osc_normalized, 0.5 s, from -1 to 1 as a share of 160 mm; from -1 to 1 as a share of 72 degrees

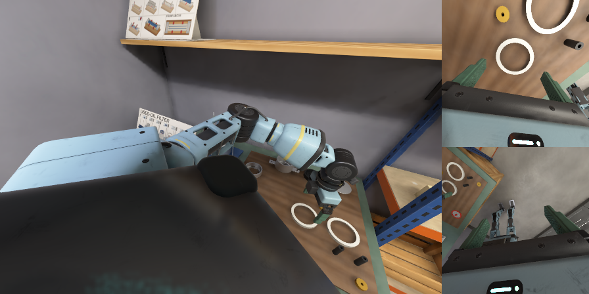R 431 -259 483, 0 -1 -100, 0 -100 1, 110. L 519 198 95, 0 0 -100, -57 -82 0, 110. Base. Head 64 38. Camera 84 77 599, 34 71 -62, 90 -44 0

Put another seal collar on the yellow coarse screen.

[0.000, 0.000, 0.000, 0.000, 0.000, 0.000, -1.00, -0.003, 0.007, -0.375, 0.000, 0.000, 0.000, -1.00, 0.000, 0.000, 0.000, 0.000, 0.000]
